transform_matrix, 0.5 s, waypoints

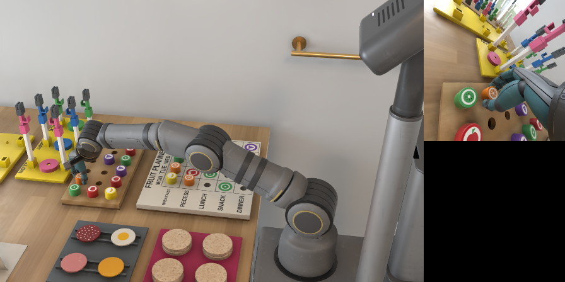R 682 -182 38, 0 0 -100, 71 -70 0, 27, tips 13 20 105, 20 59 105, 5 61 105. Base. Camera 119 970 984, 14 -82 -56, -99 -16 -1
matrix: 0.699 0.715 -0.001 0.682 0.715 -0.699 0.003 -0.182 0.001 -0.004 -1.000 0.038; gripper: 0.027; thumb: 0.013 0.020 0.105; index: 0.020 0.059 0.105; middle: 0.005 0.061 0.105
base: 0.000 0.000 0.000

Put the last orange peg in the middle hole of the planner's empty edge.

matrix: 0.700 0.715 -0.002 0.682 0.715 -0.700 0.003 -0.182 0.001 -0.004 -1.000 0.050; gripper: 0.011; thumb: 0.013 0.025 0.104; index: 0.020 0.056 0.105; middle: 0.005 0.056 0.105
